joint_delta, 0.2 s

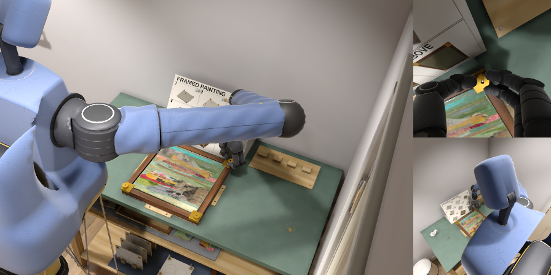R joints 84 53 -117 96 -59 -7 -105, 705 -419 45, 0 0 -100, -53 -85 0, 12, tips 0 -21 158, 15 14 159, -15 14 160. Torso joints 927. Base. Camera -650 -860 1571, 66 27 -70, 43 -90 5

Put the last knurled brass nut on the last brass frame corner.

R473504543493475491745488t500506497i500494497m500495498 B500500500
